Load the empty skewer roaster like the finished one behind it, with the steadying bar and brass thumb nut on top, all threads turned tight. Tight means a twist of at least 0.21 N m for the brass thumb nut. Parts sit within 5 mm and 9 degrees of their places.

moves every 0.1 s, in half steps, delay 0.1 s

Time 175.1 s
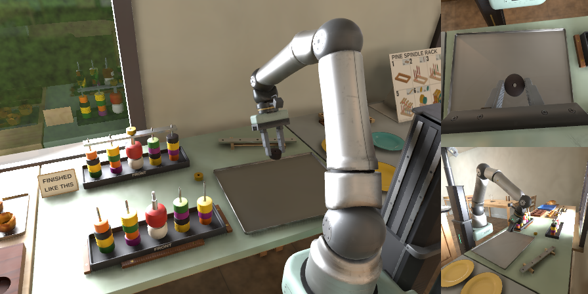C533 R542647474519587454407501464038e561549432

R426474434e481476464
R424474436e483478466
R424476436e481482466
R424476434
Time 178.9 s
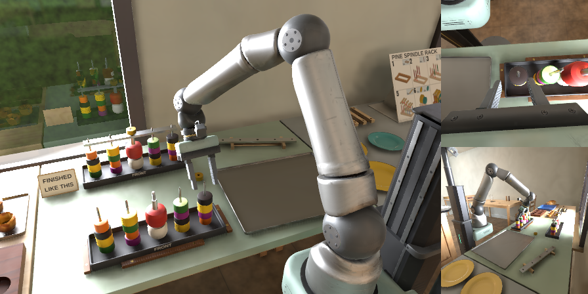C533 R490646436521587455409500459049e540545420

R542482593500470500500
R546494597500466500500
R546504597500466500500e507530542
R546512597500466500500e509532544
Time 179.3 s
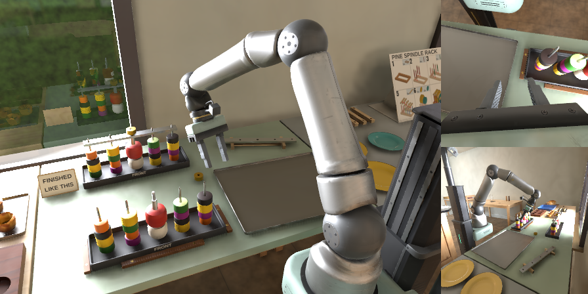C533 R499642457531587461421500438049e541548426

R546514597500466500484e505532542
R544516597502468500500e503532540
R546520597502468500500e503536538
R546522597500466500500e503538538
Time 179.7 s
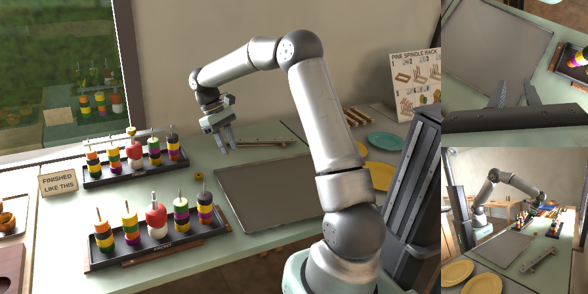C533 R509646478539587469439500421033e543555436

R544522595500466500500e503538536
R544522597502466500500e505540536
R544524597502468500500e505542536
R542526595502468500500e505542534
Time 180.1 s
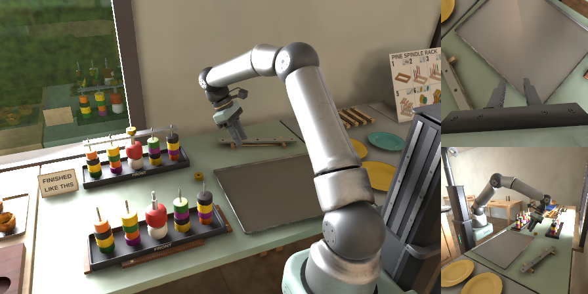C533 R520651500546587480461499408033e544564444

R542526595502466500500e505544534
R542526597502466500500e507548534
R540528597502468500500
R540530593502468500500
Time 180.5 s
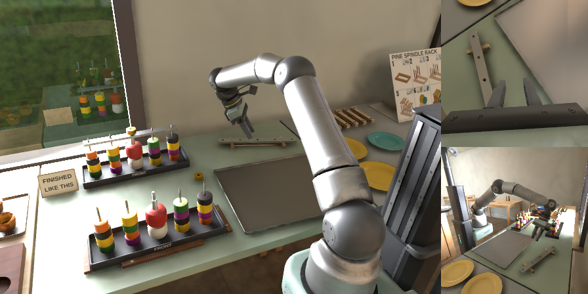C533 R529656521549587492485499401033e545575452

R538532587502470500500
R528530565502480500500
R513524540502490500500
R504512518
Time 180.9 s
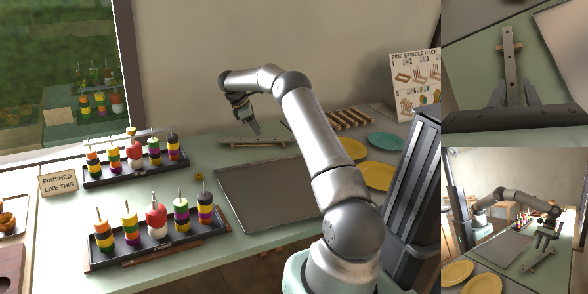C533 R537663537550587501503500400033e546586458

R500504506
hold
hold
R498518498
R498534498500500502500
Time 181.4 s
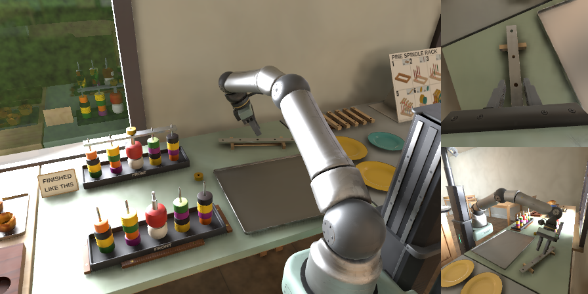C533 R537664539550586502504500400033e546589459

R500542500
R500538500
R498530500
R498520500
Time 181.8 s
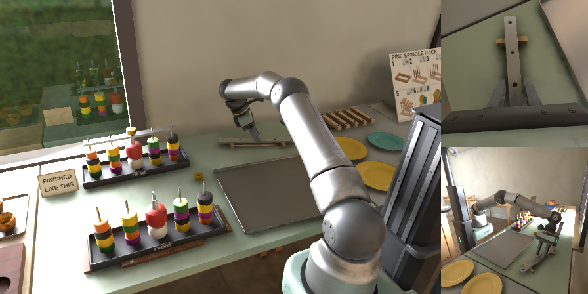C533 R537672538549587502503500400033e545592460

hold
R500502500
hold
hold
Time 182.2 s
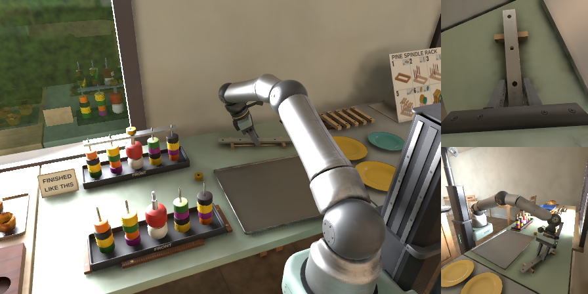C533 R537674538549587502504500400033e545593460

R500498500500500500482
hold
R500500500
hold
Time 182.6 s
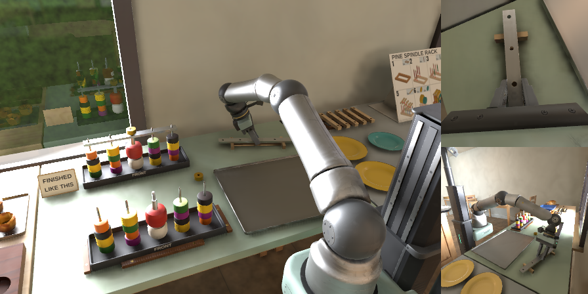C533 R537674538549587502504500400026e545593460

R500496500
R500480500
R500458500
R500426500e508468490
R496404494e508458486
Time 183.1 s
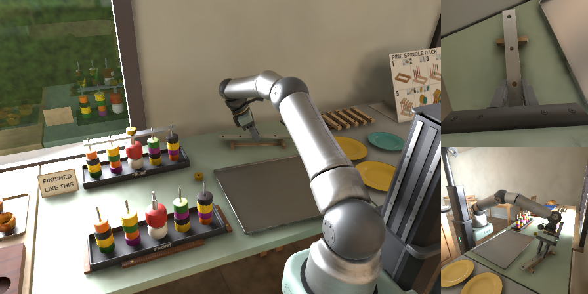C533 R537668538549587502504500400026e545591460

R479406470500498500500
R461424445500496500500
R448444427500494498500
R444460419500494498500
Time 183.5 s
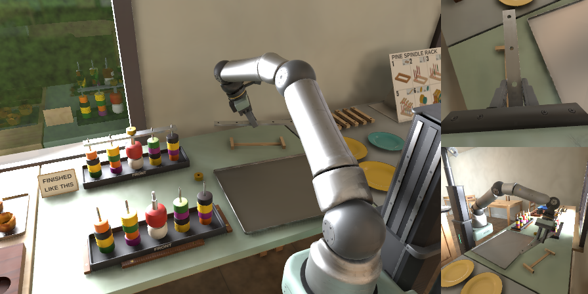C533 R531650530549587503506501400026e546578454

R440472415500494500500
R440476413498492500500e491448458
R440478413498492500500e489456462
R440480415500494500500e485460460
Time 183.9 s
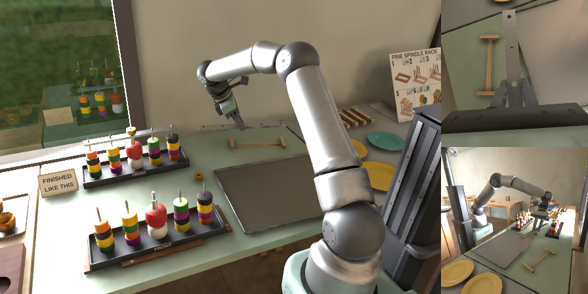C533 R518644511549587506512500401026e544564444

R438482413500492500500e481464460
R438482413500492498500e481468460
R440482413500492498500
R440482413498492500500
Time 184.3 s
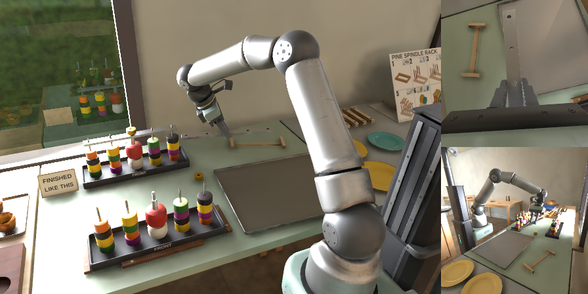C533 R504641492549587509517501401026e540555435

R438482413498492500500
R438482413500494500500
R440482413500494500500
R440480413500492500500e479490472
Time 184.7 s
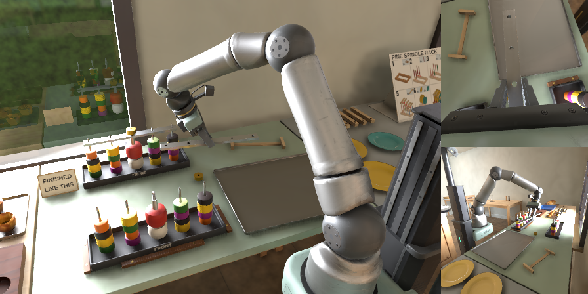C533 R491637473548587511523500403026e535550426

R440482413500492500500
R440482413500492500500
R438482413500492500500
R438484413500492500500
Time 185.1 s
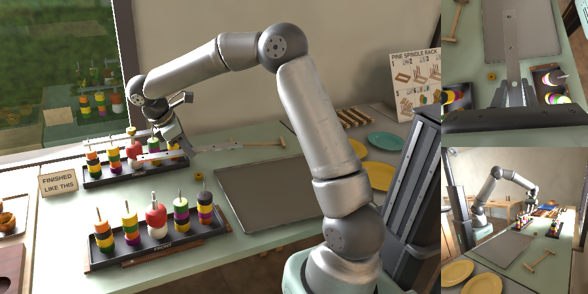C533 R478634454547587515528501404026e530548420

R440484415500492498500
R440486413498492498500e464510483
R440492413498492500500
R444498421500494500500
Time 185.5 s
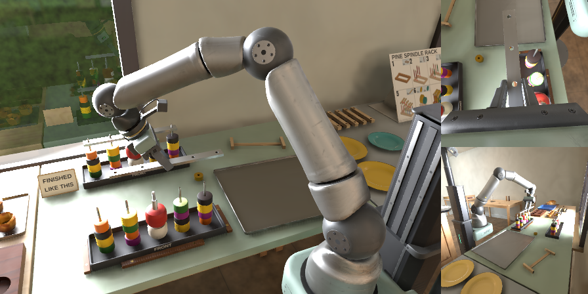C533 R464631435547587517534500406026e522549414

R459506439500496500500
R475512463
R490510484
R496502496
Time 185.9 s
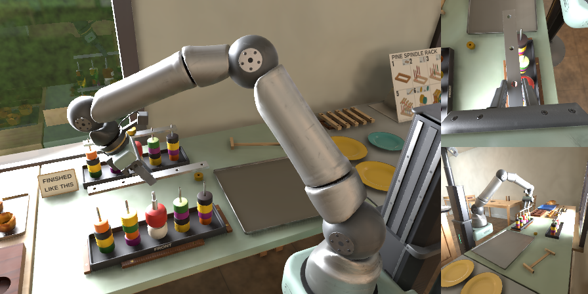C533 R456633423547587518537500407026e515552411

hold
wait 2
R502498496
R502500492
R504500490
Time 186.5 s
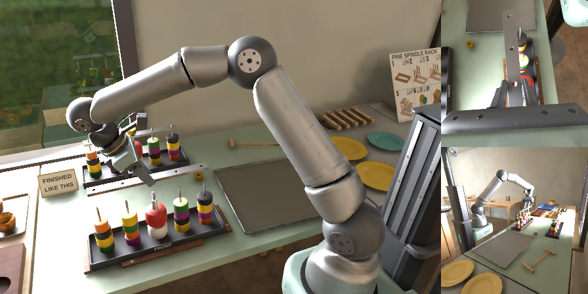C533 R456633423547587518537500407026e514552411

R504498490
R504498488
R504500488500498500500
R504500490
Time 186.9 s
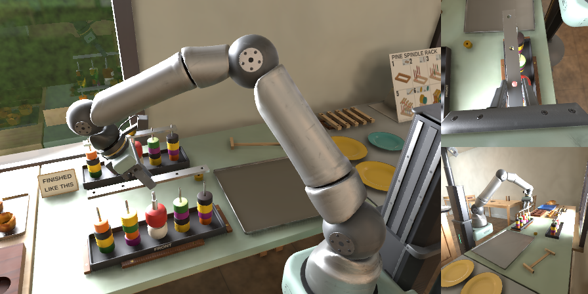C533 R457633420546587518537500407026e515552410

R502502490
R502504490
R502504490
R504504492
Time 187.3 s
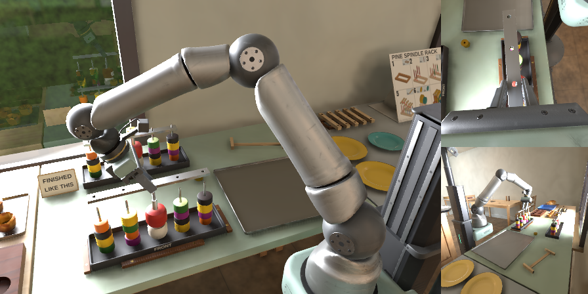C533 R457635418546587518537500407026e515551409

R502504496
R500502500
R500504500
R500506500
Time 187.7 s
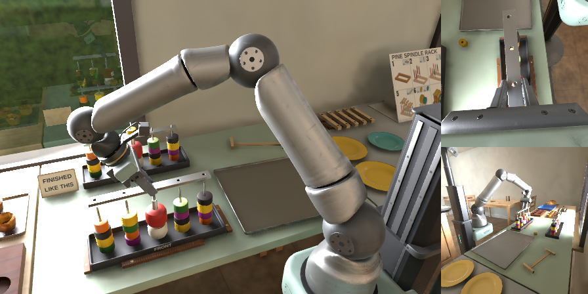C533 R458636417546587518537500407026e515551409

R500508500
R500510500
R500510500e500506508
R500508500
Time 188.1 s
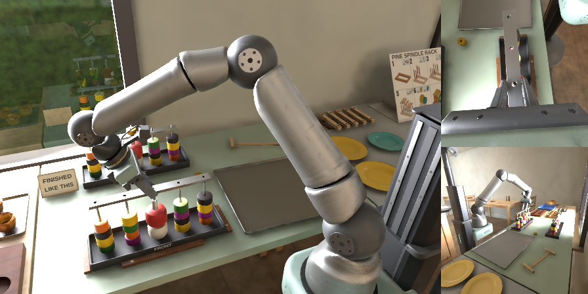C533 R458638417546587518537500407026e514552409

R500508500
R498508500
R500508500
R500508500500500502500
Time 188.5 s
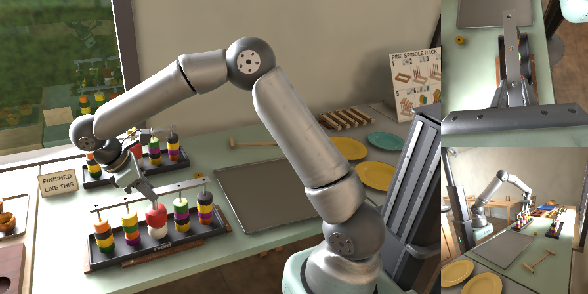C533 R458641417546587518537500407026e513553410

R500510500
R498508500
R498506500
R500504500500500500510
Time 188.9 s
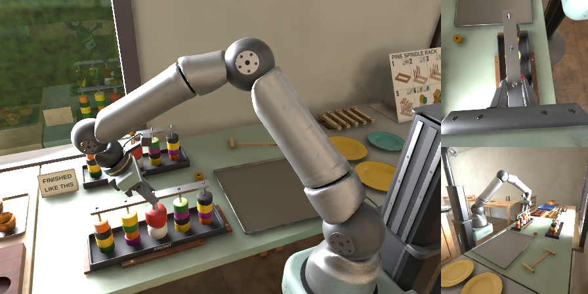C533 R458643417546587518537500407026e513554411

R500502500
hold
hold
hold
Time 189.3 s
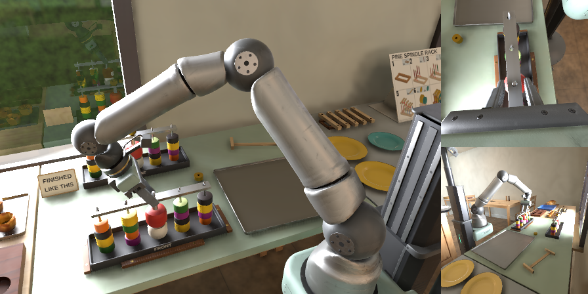C533 R458644417546587518537500407036e513554411

hold
hold
R500482500
R502464504500498500500
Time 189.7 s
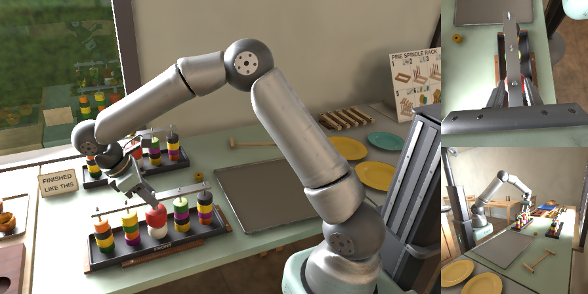C533 R458644417546587518537500407036e513554411

R508446520500494500500
R513436538500486500500
R521448557500476500500
R528470571500470500500e542478511
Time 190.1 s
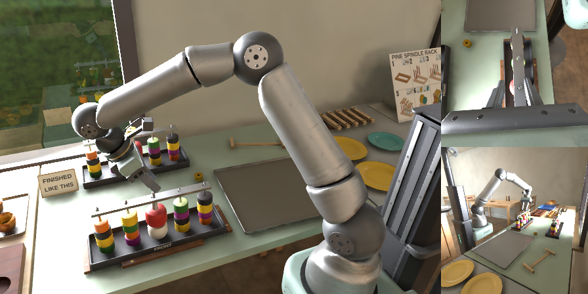C533 R459633421544587520542500409036e518549409

R530496577500466498500e540486517
R530516577502464498500e534490517
R526530577502464500500
R528538577500466500500
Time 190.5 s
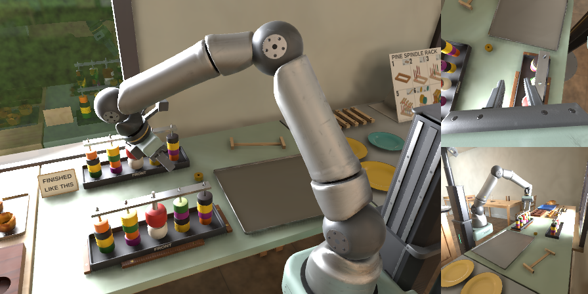C533 R466631438539587531563500423036e526546412

R528546577500466500500
R528550577500466500500
R528552575500464500500
R528554575500464502500
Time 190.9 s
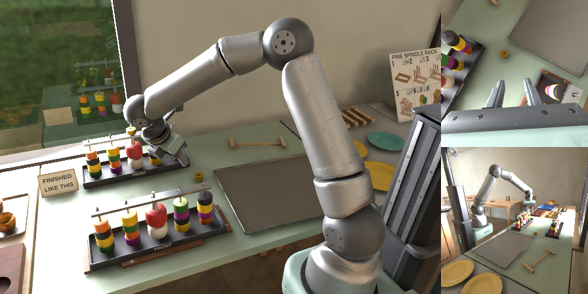C533 R472641455529587540581500442036e532545417

R528556575502466502500e525512535
R526558575502466500500
R524560571500466500500
R524560565500470500500
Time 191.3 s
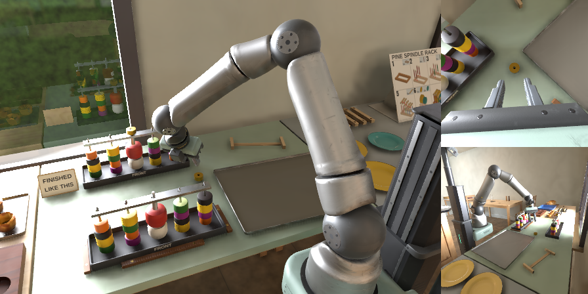C533 R478653472517587547594500466036e537548424

R517548548500480500500
R511534528
R504518512500498502500
hold
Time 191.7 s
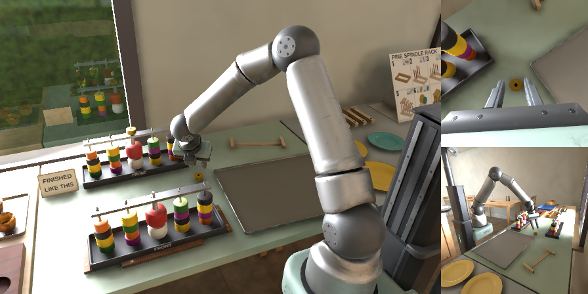C533 R482664483510587549598499481036e539552431

hold
hold
R500514496
R500530494
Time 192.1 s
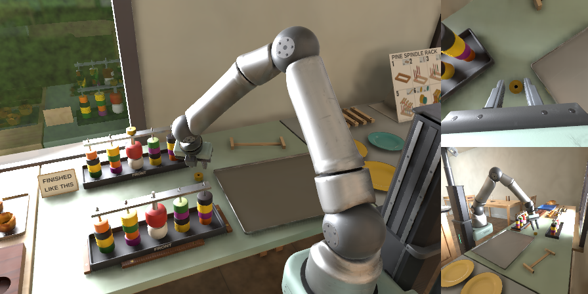C533 R482665483509587549598500481036e539553431

R500540494e486522518
R500542496500502500500e486524520
R500534500e486520514
R500522500e490512508
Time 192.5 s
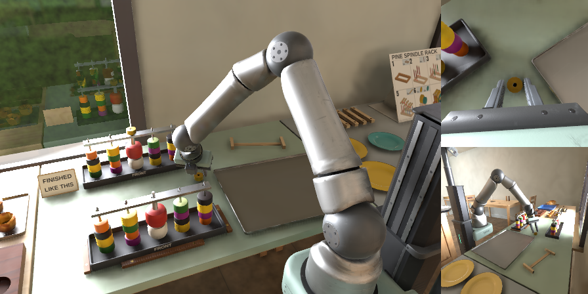C533 R482673482510587549598500480036e536557434

R502510500e496506504
hold
hold
hold
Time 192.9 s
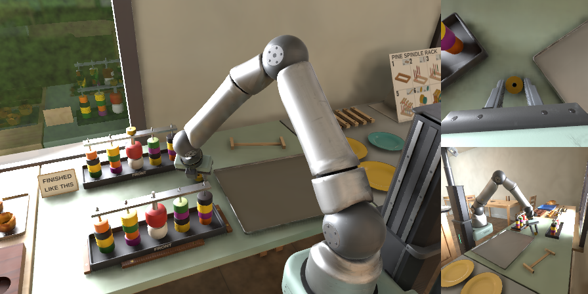C533 R482676482510587549598500480036e535558435

R500500500500500500490
hold
hold
hold
R500490500
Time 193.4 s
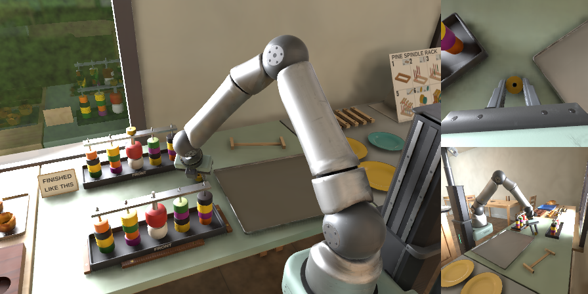C533 R482676482510587549598500480030e535558435

R500474500500500500495
R496452490502496500500
R487434472500490500500
R481428450500482500500e525454455
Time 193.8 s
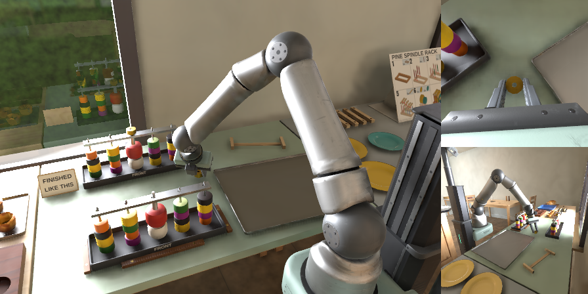C533 R482670481509587549598500481031e537555432

R476434437500472500500
R472442433500466500500
R470444429500464498500
R472446429500464498500
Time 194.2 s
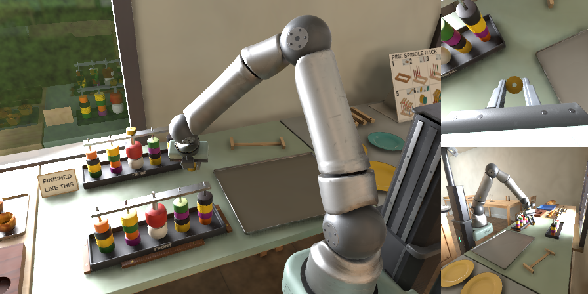C533 R477655468499587550600500501031e542544421

R472446429500466500500
R472448429498466500500
R472450427498464500500e529474449
R472452429500464500500e529478451
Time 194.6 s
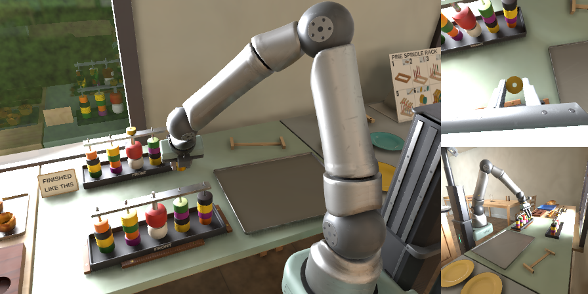C533 R470643452486587548596500528031e547536408

R472456429500464500500
R470460427500466500500
R472464427500466500500
R472476427500464500500
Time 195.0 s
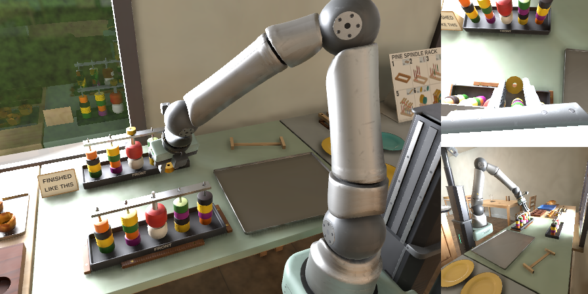C533 R464634436474587543585500553031e553532397

R472490427498464500500
R476506437498472500500
R485518458500484500500
R491520476500492500500
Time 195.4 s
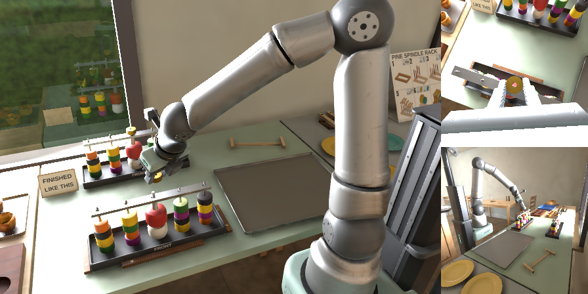C533 R458631421464587535569500572031e554530391

hold
hold
hold
hold
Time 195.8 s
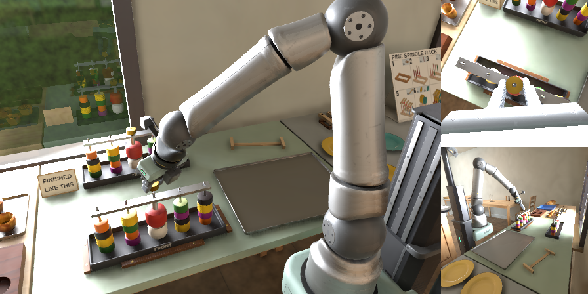C533 R457634418463587533567500575031e553531393

R500502498
R500506498
R500508498
R500510498
R500516500
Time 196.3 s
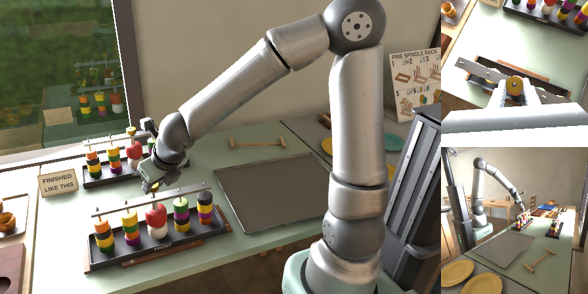C533 R457635417463587533567500575031e552531393

R500518500
R500514500
R500508500
R500504500
